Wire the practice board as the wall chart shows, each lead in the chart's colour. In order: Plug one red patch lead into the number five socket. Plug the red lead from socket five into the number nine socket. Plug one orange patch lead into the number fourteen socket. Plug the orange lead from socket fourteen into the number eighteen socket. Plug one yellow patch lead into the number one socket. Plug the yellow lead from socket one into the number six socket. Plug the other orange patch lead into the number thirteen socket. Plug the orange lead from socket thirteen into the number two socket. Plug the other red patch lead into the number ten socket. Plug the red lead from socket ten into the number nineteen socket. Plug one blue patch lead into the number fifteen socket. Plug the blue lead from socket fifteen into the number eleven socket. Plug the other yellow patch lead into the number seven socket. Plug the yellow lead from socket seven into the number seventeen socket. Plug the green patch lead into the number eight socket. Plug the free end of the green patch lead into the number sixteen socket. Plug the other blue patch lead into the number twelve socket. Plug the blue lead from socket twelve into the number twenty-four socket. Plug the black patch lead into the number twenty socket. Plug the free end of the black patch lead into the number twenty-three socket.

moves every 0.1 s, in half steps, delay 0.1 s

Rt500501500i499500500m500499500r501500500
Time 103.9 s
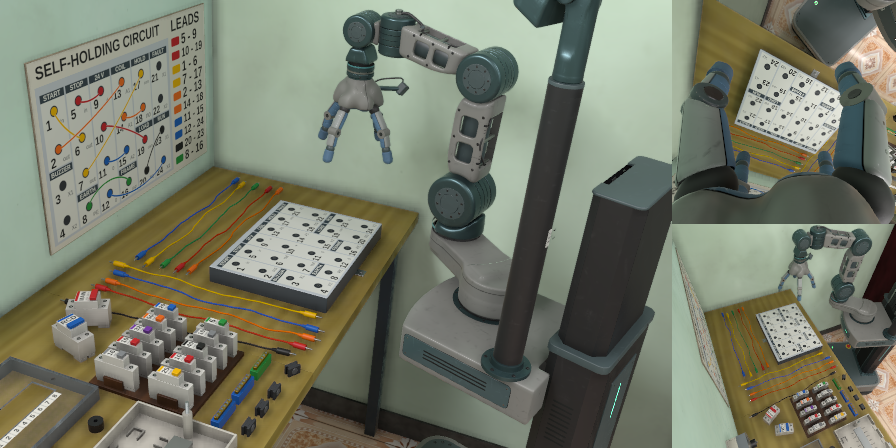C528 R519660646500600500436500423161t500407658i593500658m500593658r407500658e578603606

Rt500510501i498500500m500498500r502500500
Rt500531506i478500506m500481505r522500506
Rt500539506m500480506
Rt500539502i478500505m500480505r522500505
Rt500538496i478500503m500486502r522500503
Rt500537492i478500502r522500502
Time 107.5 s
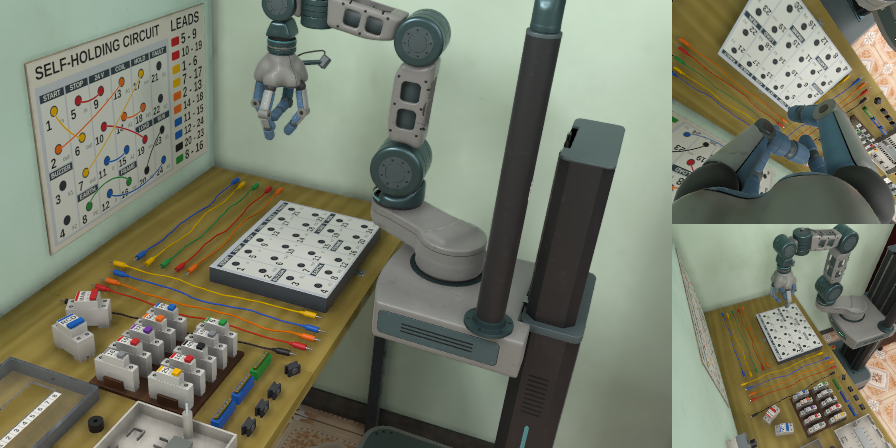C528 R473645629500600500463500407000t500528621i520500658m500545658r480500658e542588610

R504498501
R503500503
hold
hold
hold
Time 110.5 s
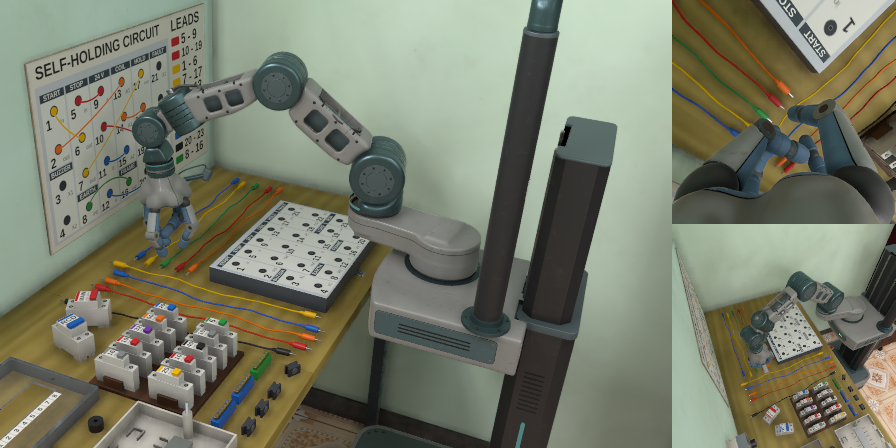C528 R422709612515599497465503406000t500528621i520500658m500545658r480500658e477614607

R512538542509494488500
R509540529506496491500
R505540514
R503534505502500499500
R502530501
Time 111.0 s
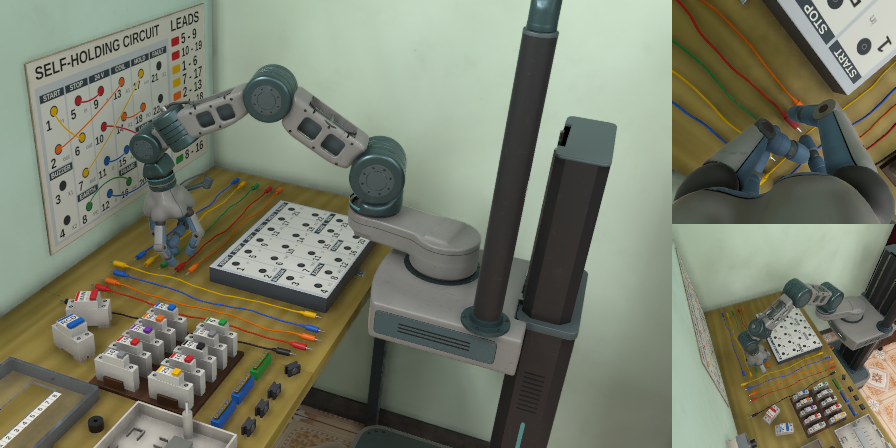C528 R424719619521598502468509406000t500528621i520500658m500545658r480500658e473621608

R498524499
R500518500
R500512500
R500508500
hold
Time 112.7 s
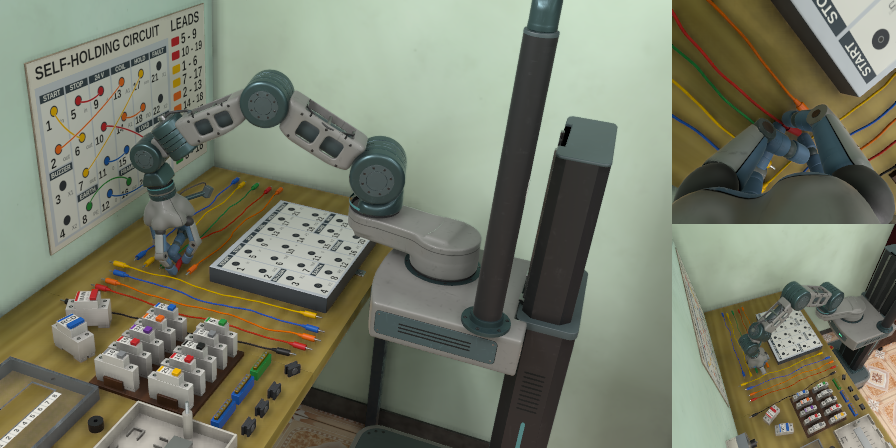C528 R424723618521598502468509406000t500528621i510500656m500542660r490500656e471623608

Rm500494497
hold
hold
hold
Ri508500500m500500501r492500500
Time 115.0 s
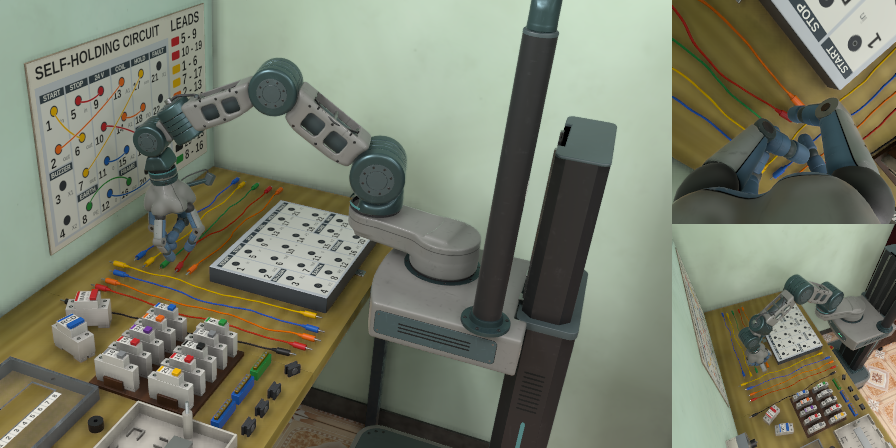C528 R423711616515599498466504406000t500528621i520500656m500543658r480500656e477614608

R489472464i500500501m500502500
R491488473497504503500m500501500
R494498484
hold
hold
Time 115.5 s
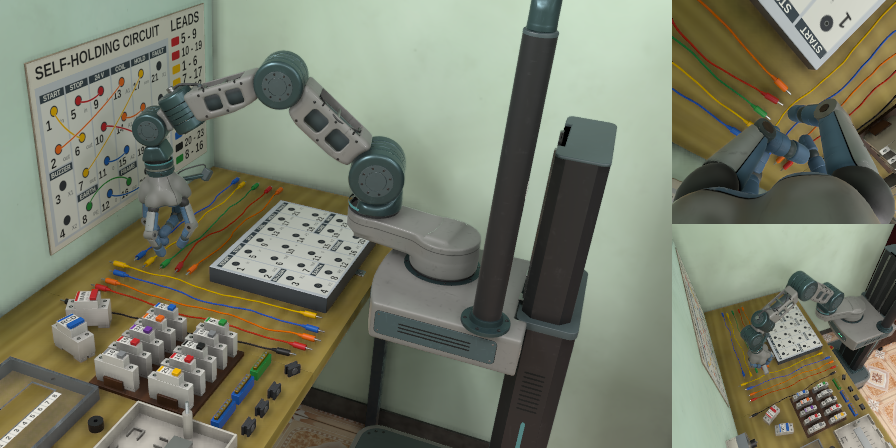C528 R421707609512599495463500407000t500528621i520500657m500545658r480500657e478612606

R500500500
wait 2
R505510514505492503500
R509520527513482507500
R514530541517474513500
R513538545519472513500
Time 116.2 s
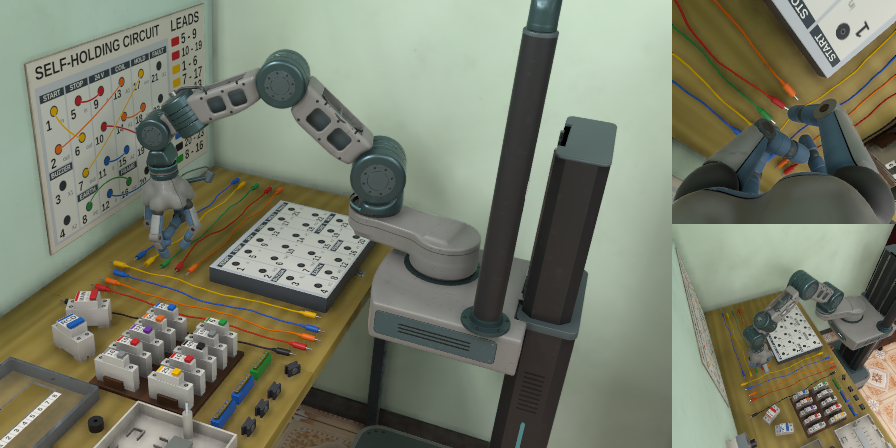C528 R423711614507600503474505404000t500528621i520500657m500545658r480500657e480611606

R510540534514480510500
R506538516507490506500
R503534505
R500530500
R499524498
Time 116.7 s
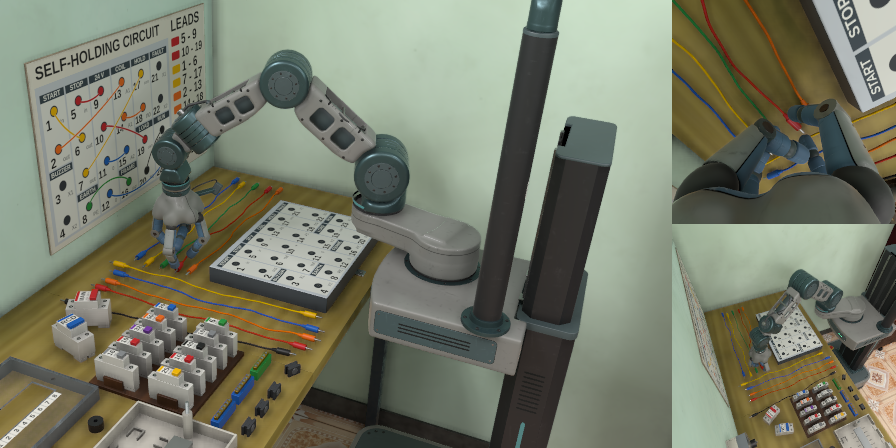C528 R424721619502599510482510402000t500528621i520500657m500545658r480500657e480612606

R500518500
R500512500
R502508501m500501499
R500504500
Rm500502499
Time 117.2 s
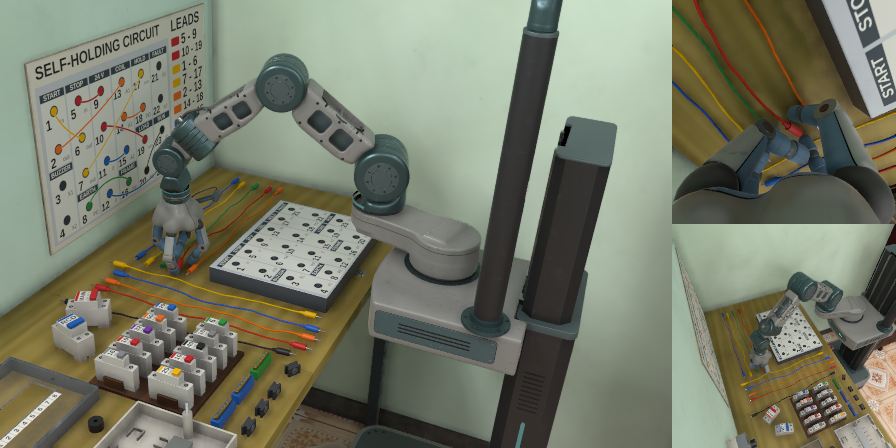C528 R424723619501599510482510402000t500528621i520500657m500545657r480500657e479614607

Rm500502500
Rm500502501
Ri492500500m500501501r508500500
Ri488500497m500494502r511500498
Ri487500496m500490502r512500497
Ri487500495r514500495
Ri486500494m500489501r513500495
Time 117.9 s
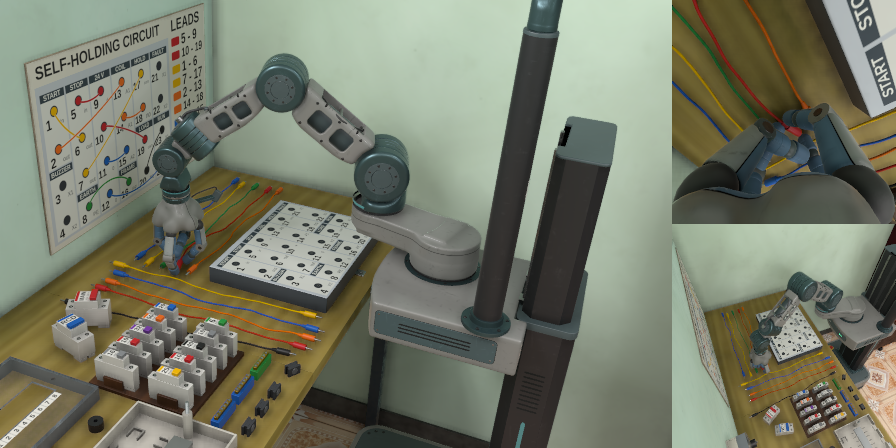C528 R424723619501600510483510402000t500528621i511500656m500542659r489500656e479614607

R501504502502500499500i485500493m500489499r514500494
Rm500488496
Ri486500492m500492497
Rm500496497r514500492
Rm500497497
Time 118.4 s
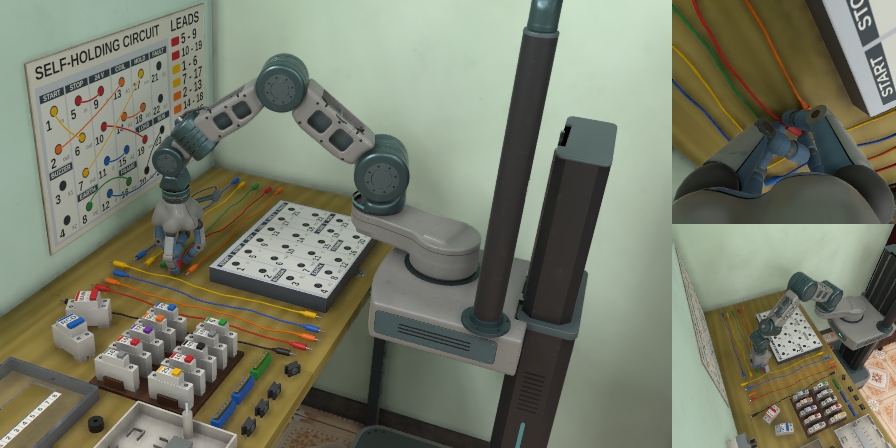C528 R424723619501599510483510402000t500528621i510500657m500542659r490500657e479614606

hold
hold
Rm500497500
R502500501m500495501
R500486500m500493501
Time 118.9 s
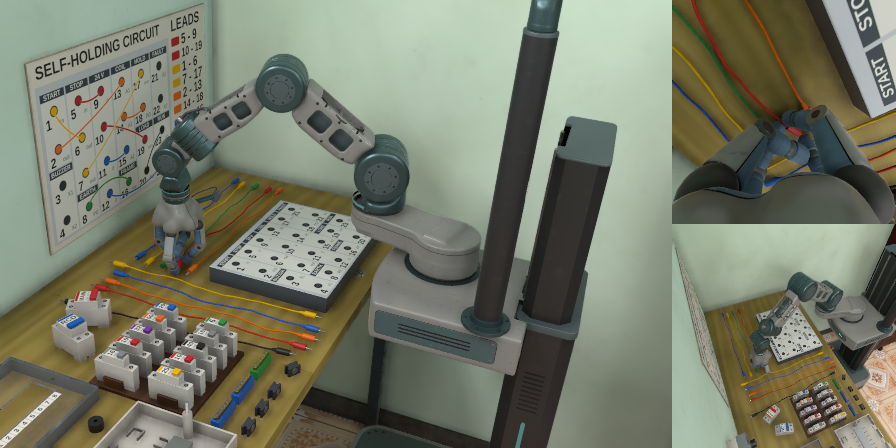C528 R424723619502599510483511402000t500528621i510500657m500543658r490500657e479614606

R501466498500502500500m500491501
R496434491498506501500m500493500
R494408484496508501500m500495499
R490396475496512499500
R486398465496514499500
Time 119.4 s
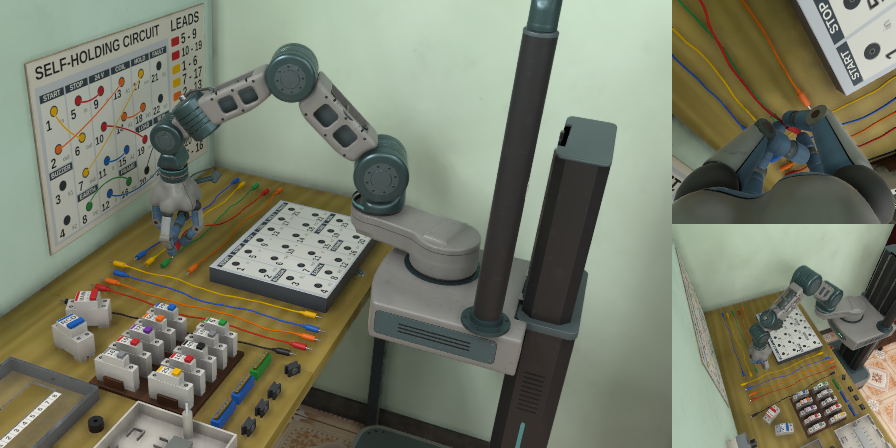C528 R423705616502600508477508403000t500528621i510500657m500537658r490500657e485606605

R485420448496514499500m500506498
R485446438496514501500m500508498
R504472447496516501500m500508497
R532490471498518501500m500503500
R568498510496524501500m500499501
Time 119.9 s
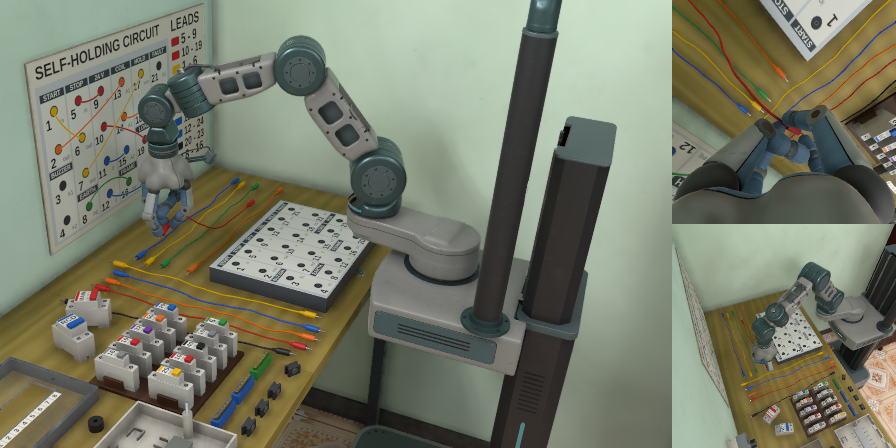C528 R423692604501600505463505407000t500528621i510500657m500544656r490500657e490601599

R594498537496530501500m500497502
R606498553496538501500e590464544
R609498556496542501500
R605500555496542501500
R595500548496538501500
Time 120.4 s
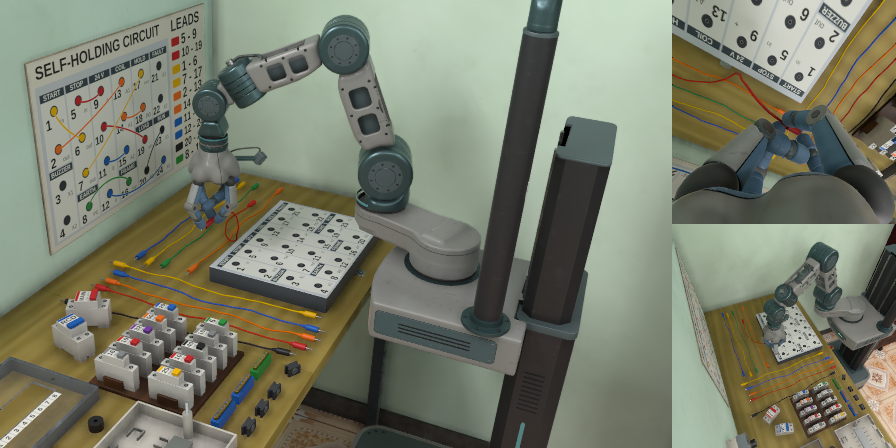C528 R450692616500600501434501425000t500528621i510500657m500541658r490500657e513592609

R571500535498528499500
R547498525498518499500
R522500512
R507500504501504498500
hold
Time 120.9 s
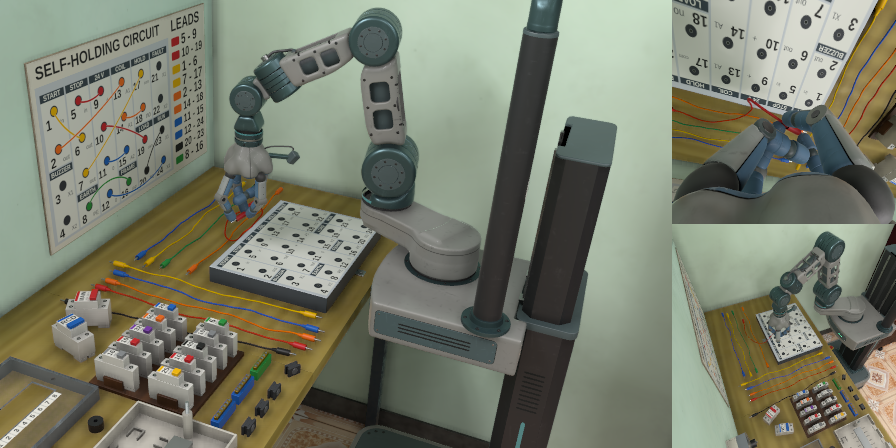C528 R461692621500600500423500436000t500528621i510500657m500541658r490500657e522590611

hold
hold
R503500505510500486500
R506500508522500473500
R507502506534498459500
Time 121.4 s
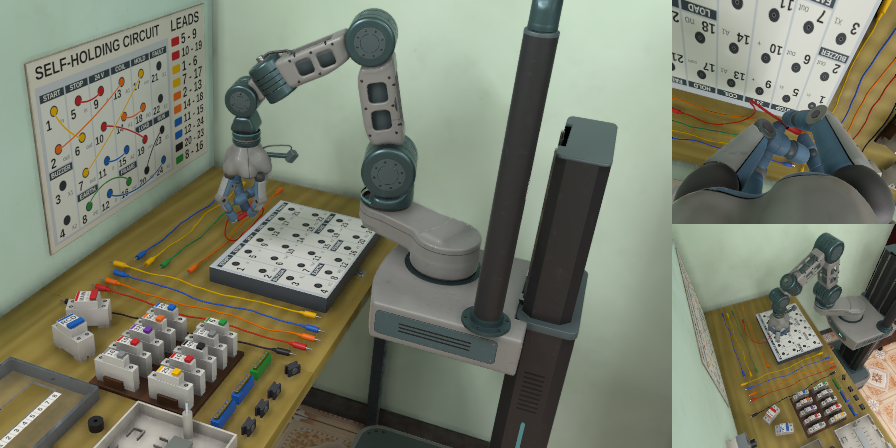C528 R462692623509599507423512437000t500528621i510500657m500541658r490500657e517591609

R511502507542498451500
R513506507544500450500
R511514505541500453500
R511536505530500466500
R510558503515498483500
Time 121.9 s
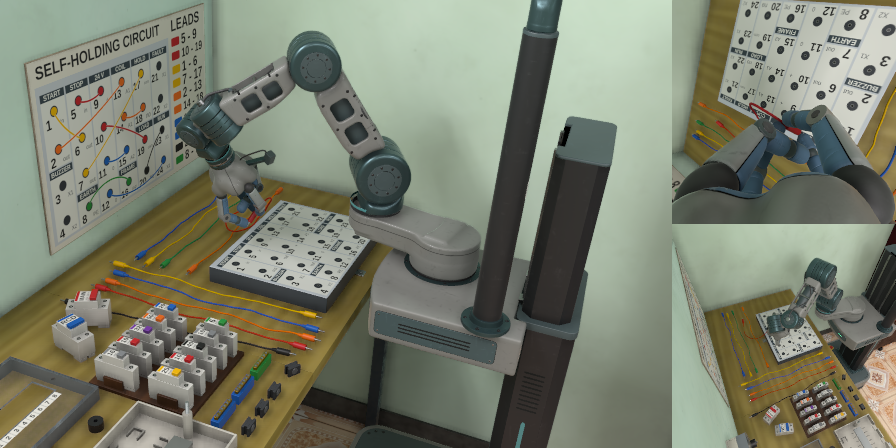C528 R465695625545581537438559448000t500528621i510500657m500541658r490500657e489602594

R509560504
R503550503502500499500
R500538500
R498528499
R498516499
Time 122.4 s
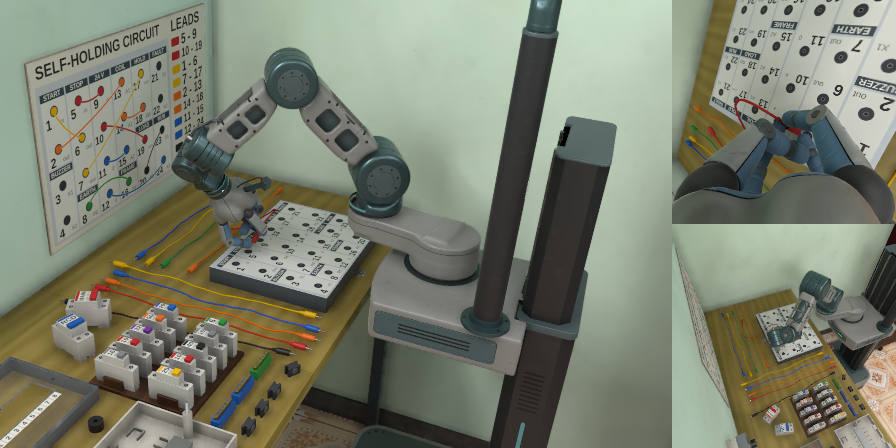C528 R467707626548578540440562450000t500528621i510500657m500541658r490500657e483608594

R497508497
R495504495
R493504494
R493504494
R493500494
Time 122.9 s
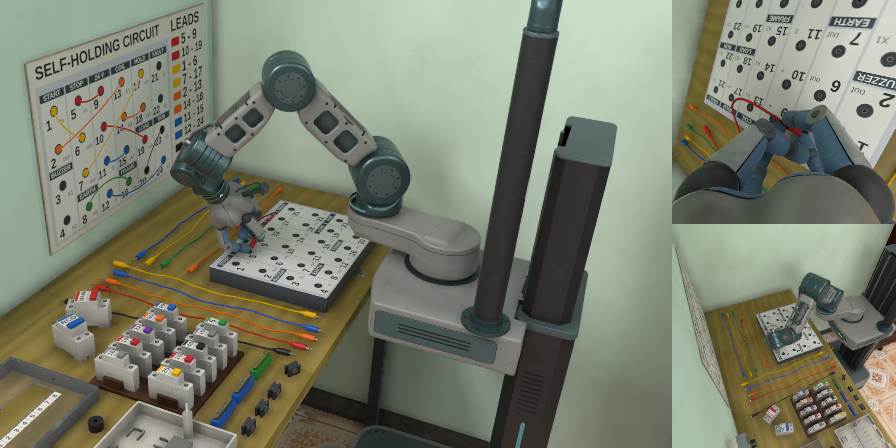C528 R465709625548579539439562450000t500528621i510500657m500541658r490500657e482609593

R493498494503498497500
R491498494506498493500
R487496493509500490500
R484496490510500486500
R485498486509500488500
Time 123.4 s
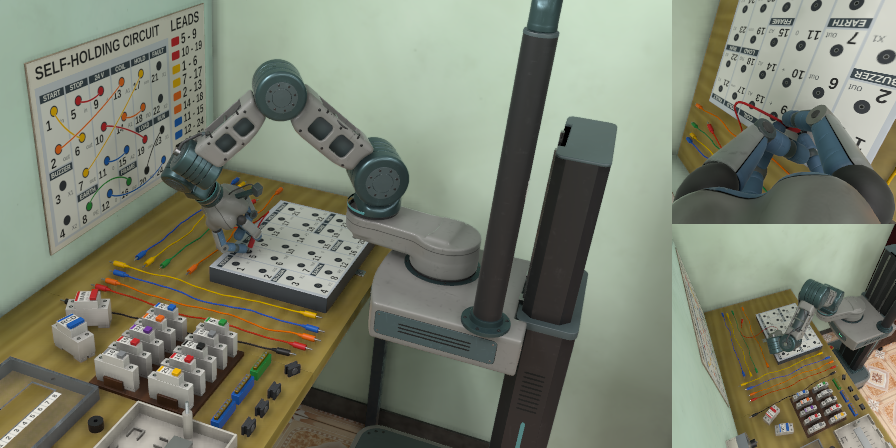C528 R463707623553573544444568453000t500528621i510500657m500541658r490500657e476614588

R487500486506500493500
R488500491499500502500
R491500494491500512500
R495500497481498524500
R503500503475500531500
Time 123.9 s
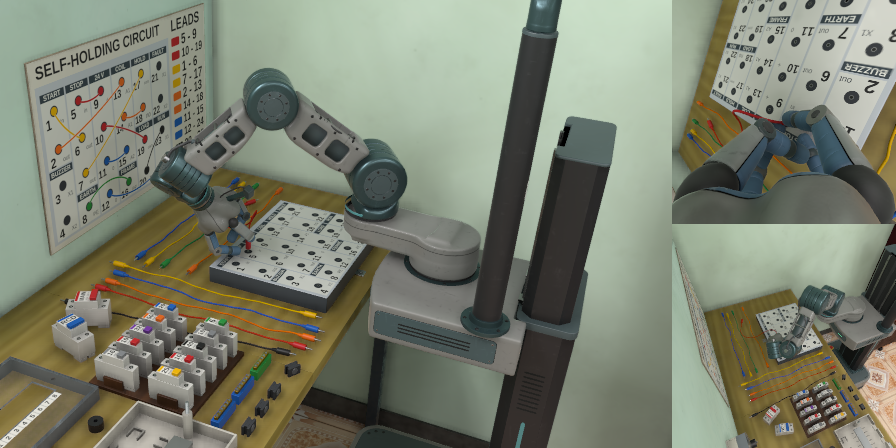C528 R460708621548577541441563450000t500528621i510500656m500541658r490500657e478612589

R505502503473500532500
R503506503474500526500
R502510501483500516500
R501516502
R500518500
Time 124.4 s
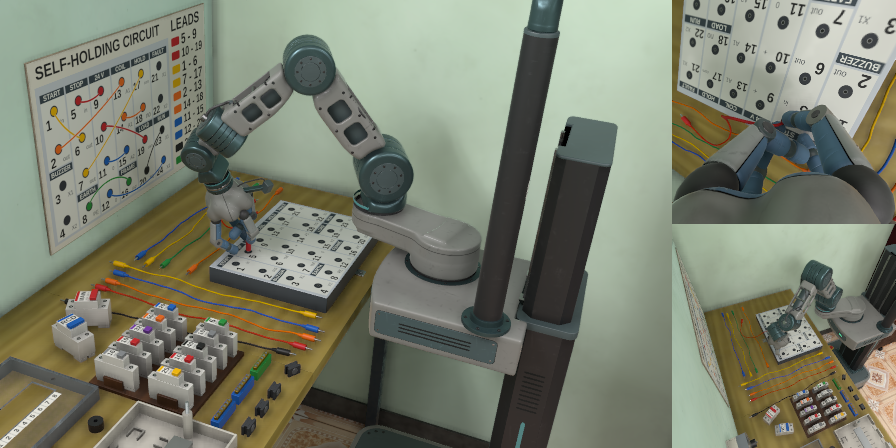C528 R461709621532591527431542442000t500528621i509500656m500541658r490500657e491602600

R499514502
R499512502
hold
hold
R499502502
R498496499
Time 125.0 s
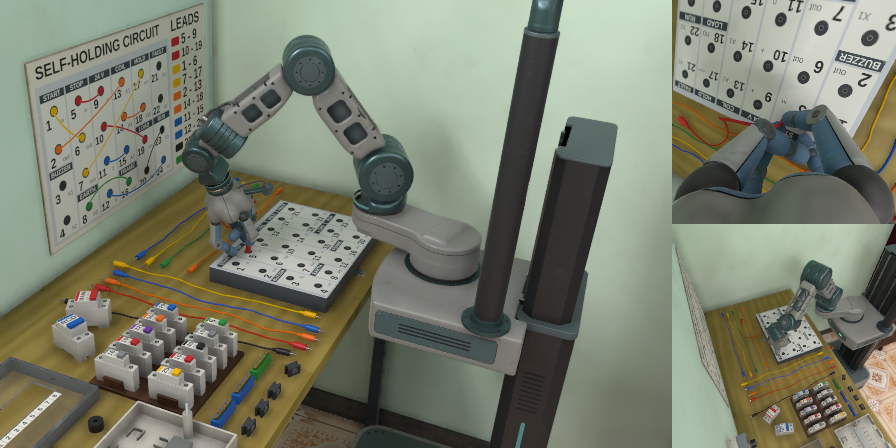C528 R461709621532591527430542442000t500528621i510500656m500541658r490500656e491602600

R500496500
hold
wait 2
Ri508500500m500504500r492500500
hold
Ri508500500r492500500
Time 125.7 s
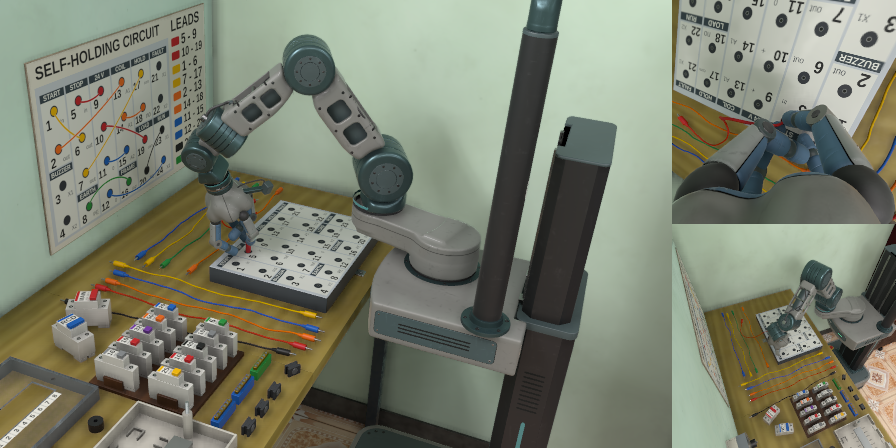C528 R461709621532591527431542442000t500528621i512500656m500543658r488500656e491602600

Ri509500500r492500500
Ri505500501r495500501
Ri502500501r498500501
hold
hold
hold
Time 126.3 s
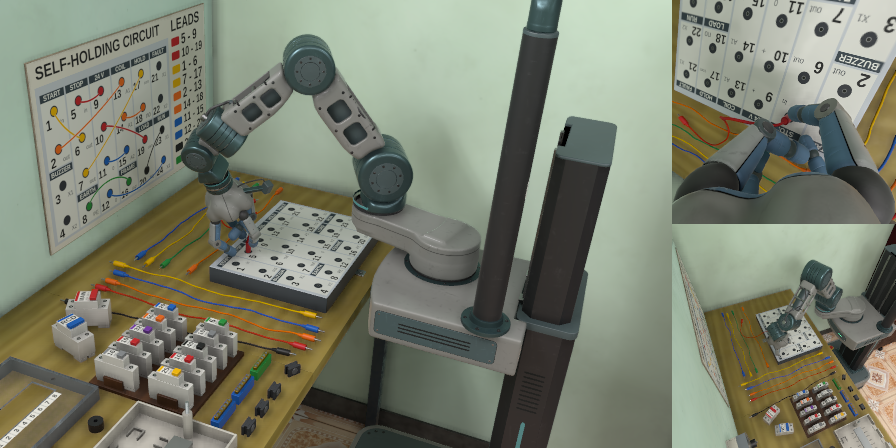C528 R461709621532591527431542442000t500528621i520500657m500545658r480500657e491602600

R499482502497500505500
R501460502491502512500
R505434505485506519500
R504422509481514524500
R503430519481530526500e587470548
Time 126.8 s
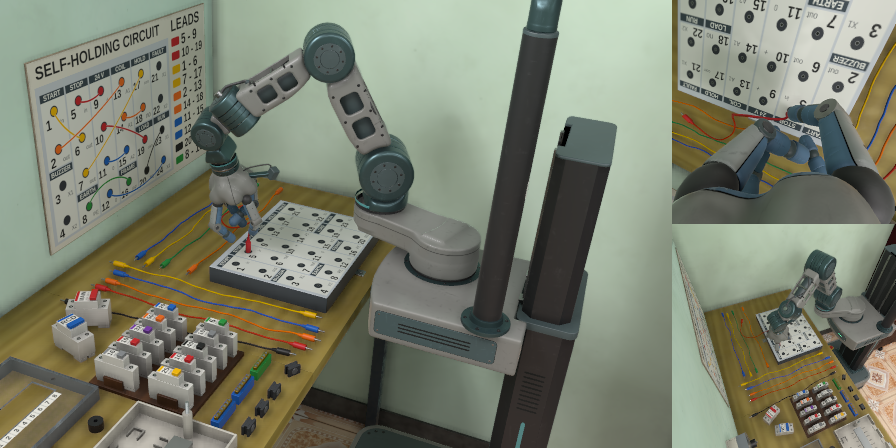C528 R461697621521596517423527442000t500528621i520500657m500545658r480500657e506594605

R503448528484548523500e569482545
R502470540489560520500
R498488545493568517500
R499496549496570515500
R501500550498570516500
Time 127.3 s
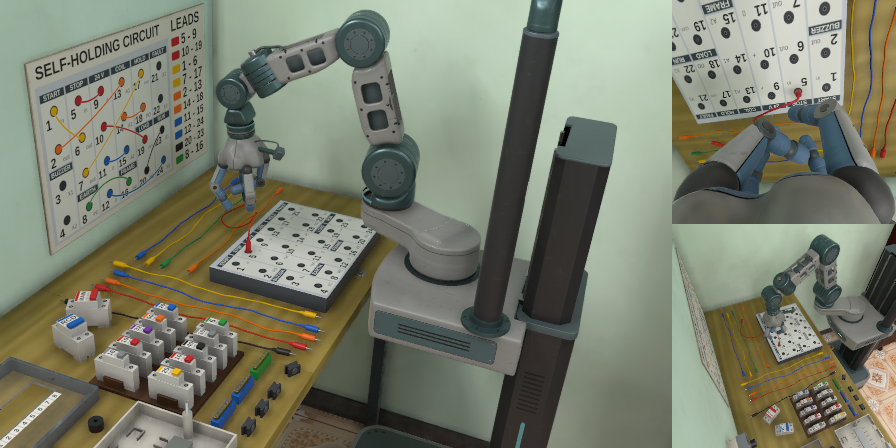C528 R460689631507600501401507489000t500528621i520500657m500545658r480500657e518591614

R501500550499570512500
R499500549500572508500
R497500551501572504500
R499500551501572502500
R499500549502572501500
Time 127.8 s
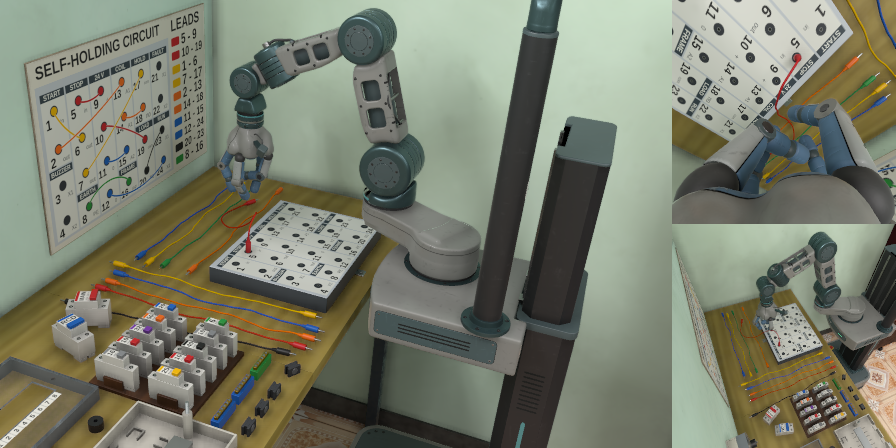C528 R460689645500600499415500553000t500528621i520500657m500545658r480500657e518591618

R499500551502572501500
R499500551500572500500
R499500551500572500500
R497500551500572500500
R497500549500572500500
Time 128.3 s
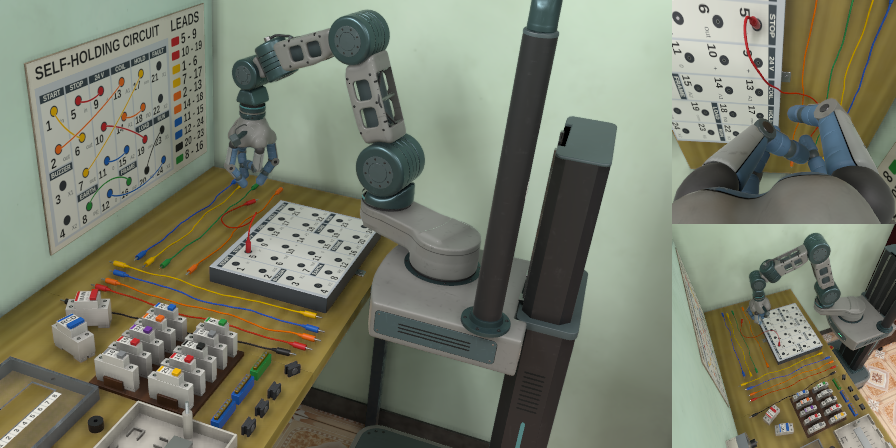C528 R460689658500600499466501594000t500528621i520500657m500545658r480500657e514593623

R499500551502572501500
R498500555502572501500
R498500562500570500500
R498500572500568500500
R497502588502562501500
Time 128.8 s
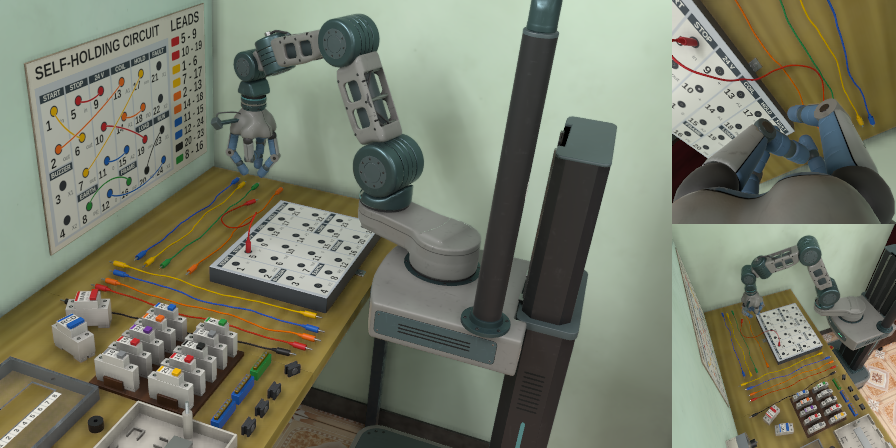C528 R459689674500600499531501595000t500528621i520500657m500545658r480500657e509598630

R496504600502552501500
R497518605500540500500
R498536601500528500500
R497558582502518501500
R496572561502512501500
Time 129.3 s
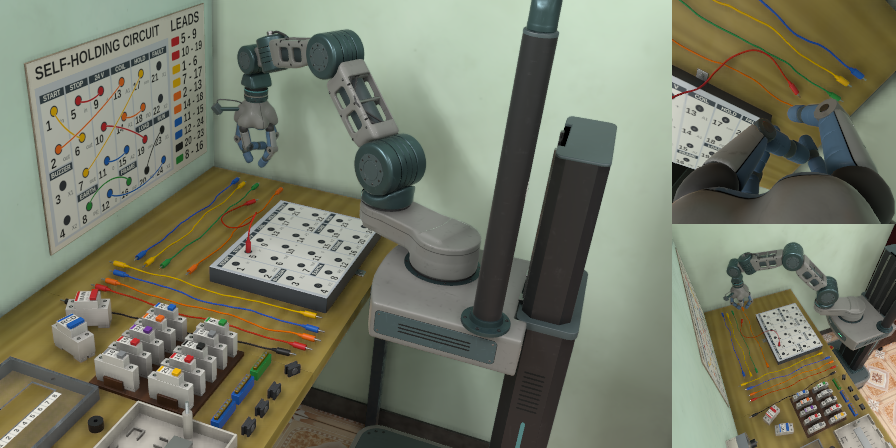C528 R458697700501600499561500579000t500528621i520500657m500545658r480500657e503612647

R498564537502508501500
R497546518
R499524504
hold
hold
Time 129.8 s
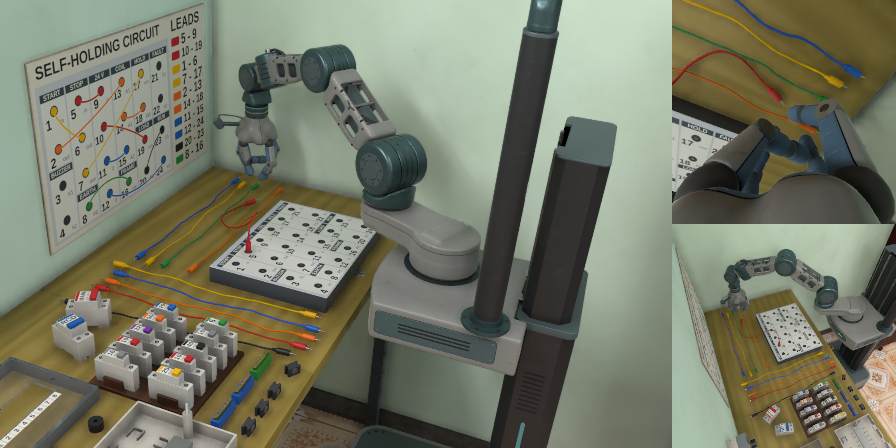C528 R458707705500600500564500577000t500528621i520500657m500545658r480500657e501619652

hold
hold
R492512492497502503500
R486524484495506505500
R479536476494508507500
R477542471494510507500
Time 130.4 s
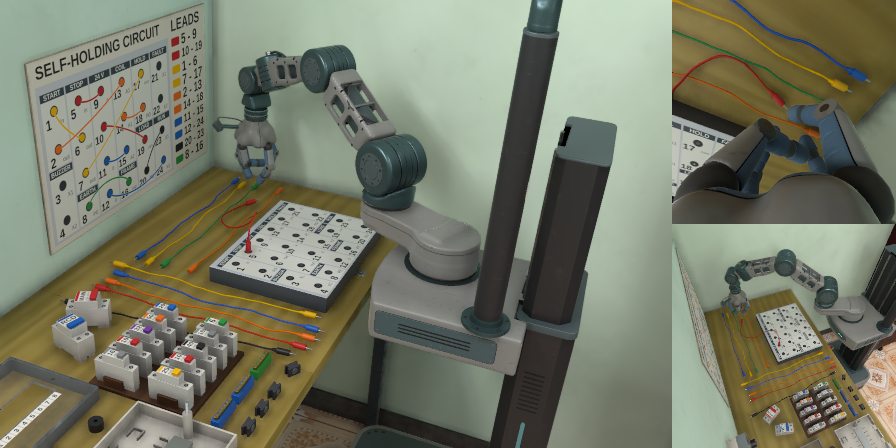C528 R456711703498600497566503575000t500528621i520500657m500545658r480500657e500620653

R480538474494510507500
R485532479494508507500
R490528489
R497528495
R498524499
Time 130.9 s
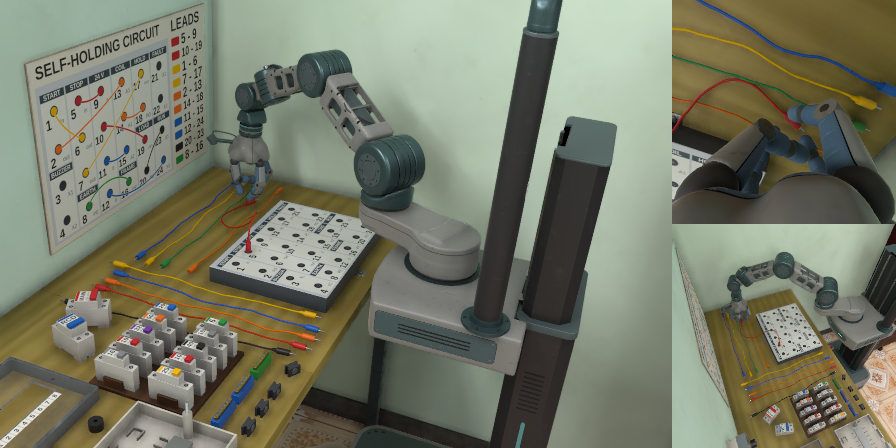C528 R452720697493600493570509570000t500528621i520500657m500545658r480500657e499623654

R500518500
R500512500
R500508500
R500504500m500500499
hold
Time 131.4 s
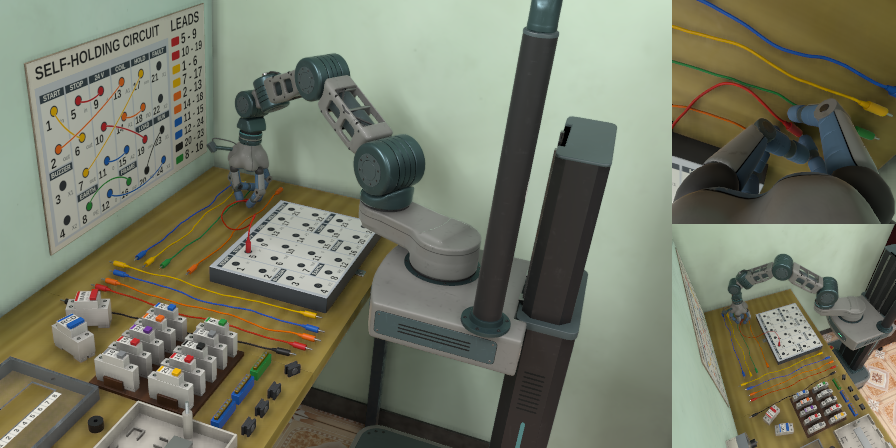C528 R452723697493600494570509571000t500528621i520500657m500545657r480500657e498624654

hold
Rm500501501
Rm500501502
Ri492500500r508500500
Ri488500497m500494501r512500497
Ri487500496m500491500r513500496
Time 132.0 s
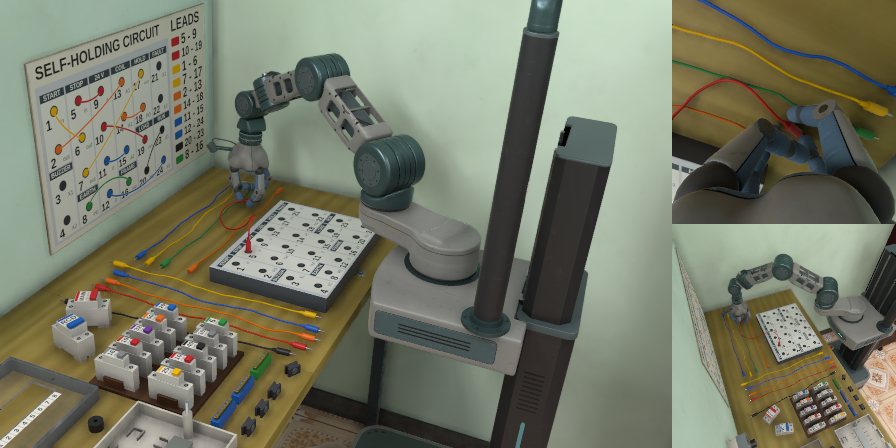C528 R452723697493600494570509571000t500528621i515500657m500544658r485500657e498624654

Ri487500495m500488500r513500495
Ri486500494m500488499r514500494
Ri486500493m500488497r515500493
Rm500488496
Rm500491496
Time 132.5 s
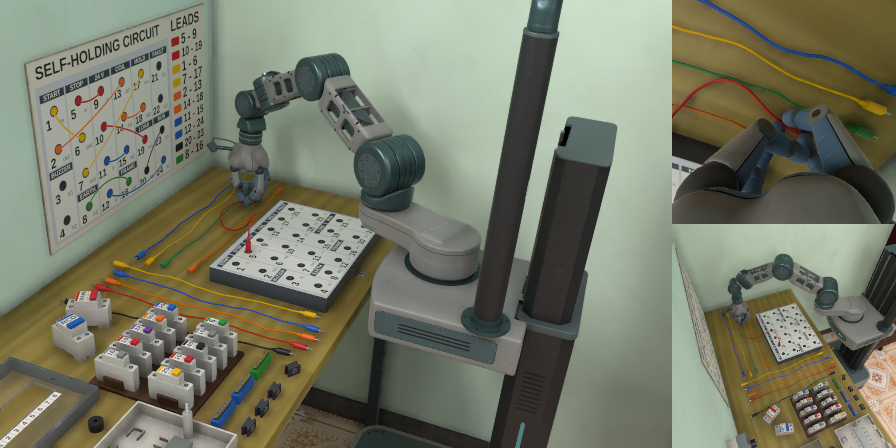C528 R452723698493600494570509570000t500528621i511500656m500542659r490500657e498624654

Rm500492496
hold
hold
hold
R501486498
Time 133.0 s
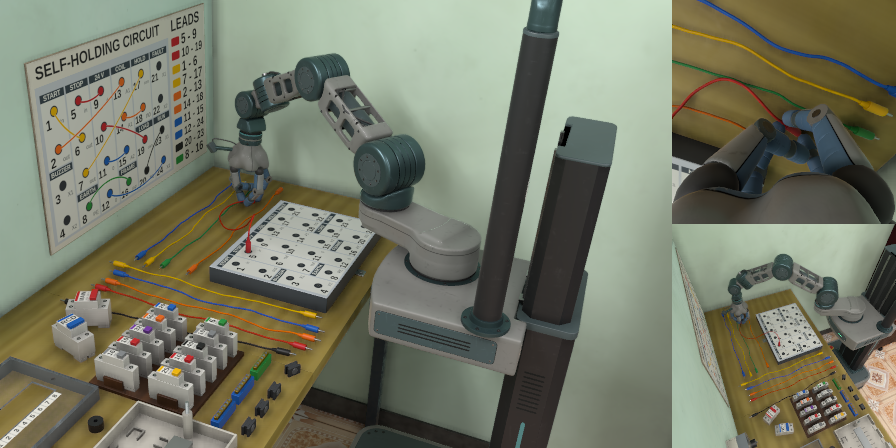C528 R452723697493600494570509571000t500528621i511500656m500542657r490500657e498624654

R502464494500498500500
R504430485501492498500m500501501
R505406472501486498500m500507503e520442470
R509394459503480497500m500509503e525432459
R514396448503476497500m500508503
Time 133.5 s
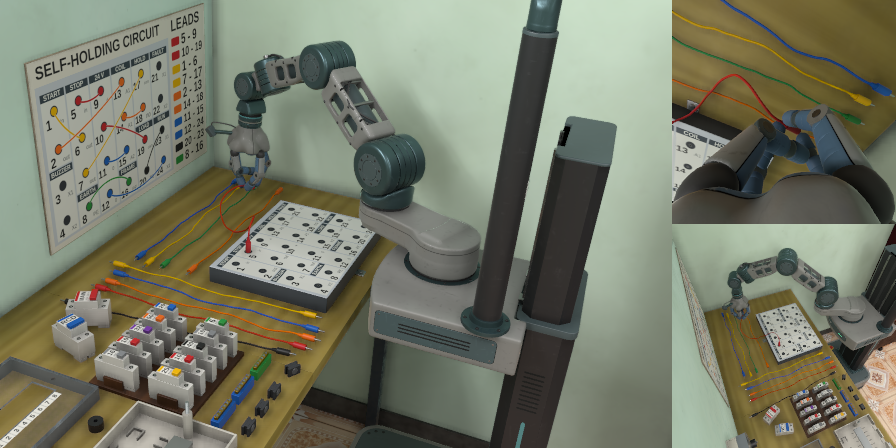C528 R453705692495600495564507577000t500528621i511500656m500542658r490500657e502612647

R516418434503470497500m500501500
R517446422501462496500m500498499
R518472418501450498500
R519490422501438498500
R516498434502430499500
